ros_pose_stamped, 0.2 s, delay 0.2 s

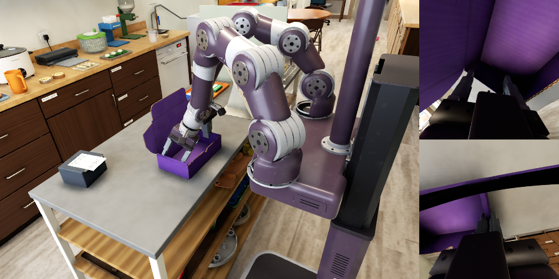R 457 -109 57, -1 -1 -100, 0 -100 1, 8. L 469 104 67, 41 25 -88, -88 -12 -45, 66. Base. Camera -114 739 673, 47 -71 -53, -85 -53 -5
right_pose: {position: {x: 0.4567, y: -0.1092, z: 0.0567}, orientation: {x: 1.000, y: 0.000, z: -0.004, w: 0.004}}
right_gripper: {position: 0.0085}
left_pose: {position: {x: 0.4692, y: 0.1043, z: 0.0671}, orientation: {x: -0.744, y: 0.620, z: -0.081, w: 0.235}}
left_gripper: {position: 0.0663}
base: {forward: 0.0000, left: 0.0000, turn_left: 0.000}

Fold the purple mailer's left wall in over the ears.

right_pose: {position: {x: 0.4567, y: -0.1125, z: 0.0563}, orientation: {x: 1.000, y: 0.000, z: -0.003, w: 0.012}}
right_gripper: {position: 0.0000}
left_pose: {position: {x: 0.4686, y: 0.1086, z: 0.0632}, orientation: {x: -0.742, y: 0.622, z: -0.074, w: 0.240}}
left_gripper: {position: 0.0662}
base: {forward: 0.0000, left: 0.0001, turn_left: 0.000}
